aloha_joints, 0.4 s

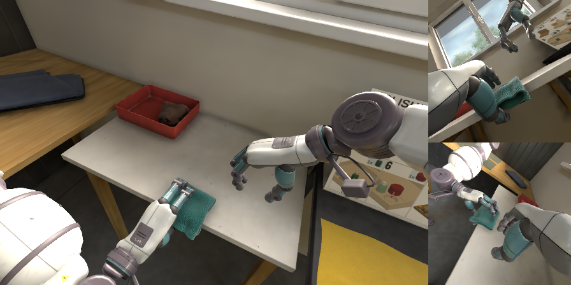R joints 108 54 -109 102 115 -43 -54, 640 -175 131, 0 0 -100, 8 100 0, 50, tips 21 23 153, 29 93 155, 6 93 155. L joints 67 30 -111 106 -55 -94 112, 583 -13 6, 82 -4 -57, -57 3 -82, 80, tips 21 -8 153, 30 -108 154, 6 -108 155. Torso joints 495. Base. Camera 335 -158 514, 70 23 -68, 40 -91 11
[1.170, 0.517, -1.934, 1.858, -0.951, -1.634, 1.961, 0.67, 0.021, -0.008, 0.153, 0.030, -0.108, 0.154, 0.006, -0.108, 0.155, 1.887, 0.950, -1.907, 1.789, 2.003, -0.745, -0.948, 0.42, 0.021, 0.023, 0.153, 0.029, 0.093, 0.155, 0.006, 0.093, 0.155, 0.495, 0.000, 0.000, 0.000]

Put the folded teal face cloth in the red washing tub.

[1.170, 0.520, -1.935, 1.864, -0.952, -1.634, 1.959, 0.63, 0.021, -0.012, 0.153, 0.030, -0.105, 0.154, 0.006, -0.106, 0.155, 1.887, 0.950, -1.907, 1.788, 2.003, -0.745, -0.949, 0.42, 0.022, 0.023, 0.153, 0.029, 0.094, 0.155, 0.006, 0.093, 0.155, 0.494, 0.000, 0.000, 0.000]
